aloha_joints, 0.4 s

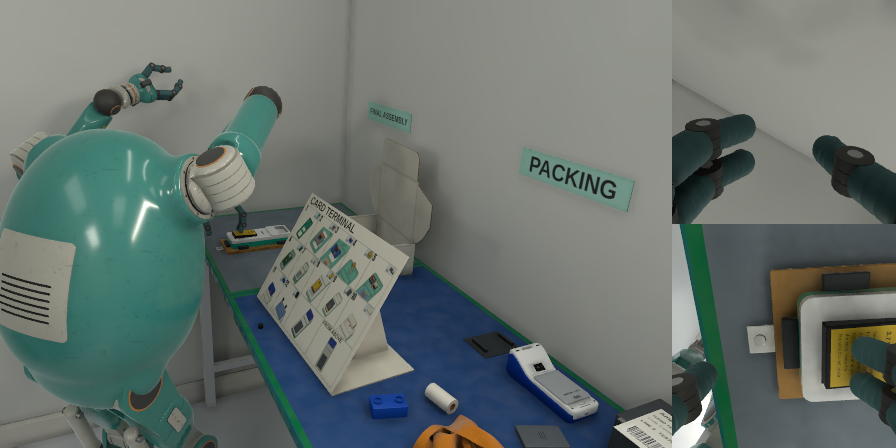R joints 129 18 -122 79 128 -52 111, 478 52 64, 1 -2 -100, 72 -70 2, 77, tips 0 -48 145, 12 46 146, -12 47 147. L joints 48 54 9 129 -154 54 72, 567 280 491, 95 -19 23, -7 61 79, 33, tips 0 26 146, 12 -24 147, -12 -25 147. Torso joints 450. Base. Camera -792 -803 659, 87 34 -35, 37 -93 4
[0.834, 0.944, 0.158, 2.251, -2.695, 0.943, 1.252, 0.26, 0.000, 0.026, 0.146, 0.012, -0.024, 0.147, -0.012, -0.025, 0.147, 2.257, 0.317, -2.128, 1.386, 2.230, -0.907, 1.933, 0.61, 0.000, -0.048, 0.145, 0.012, 0.046, 0.146, -0.012, 0.047, 0.147, 0.450, 0.000, 0.000, 0.000]

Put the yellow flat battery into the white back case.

[0.835, 0.944, 0.158, 2.251, -2.695, 0.943, 1.252, 0.26, 0.000, 0.025, 0.146, 0.012, -0.024, 0.147, -0.012, -0.024, 0.147, 2.245, 0.312, -2.132, 1.383, 2.223, -0.898, 1.935, 0.61, 0.000, -0.048, 0.145, 0.012, 0.046, 0.146, -0.012, 0.047, 0.147, 0.450, 0.000, 0.000, 0.000]
